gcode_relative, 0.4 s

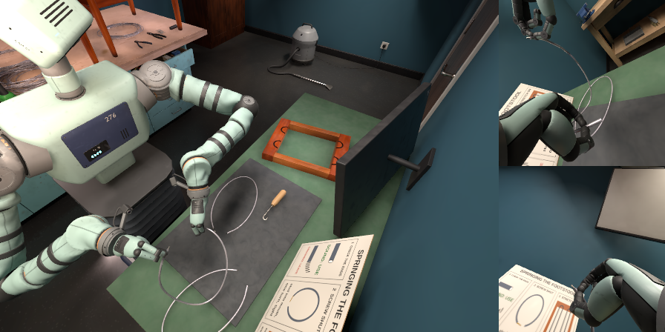R 456 -123 289, 74 41 -53, 62 -13 77, 0, tips 15 32 91, 16 43 92, 6 38 52. L 413 7 153, 7 -1 -100, -64 76 -5, 0, tips 15 -31 91, 16 -44 93, 6 -38 52. Base. Camera 720 -182 834, -37 54 -76, 82 58 1

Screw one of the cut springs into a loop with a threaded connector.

T1 G91 G1 X6.6 Y14.0 Z17.1 A2.4 B2.6 C1.7 S0.2
T2 G91 G1 X22.7 Y6.6 Z18.3 A-8.1 B3.9 C7.2 S0.6
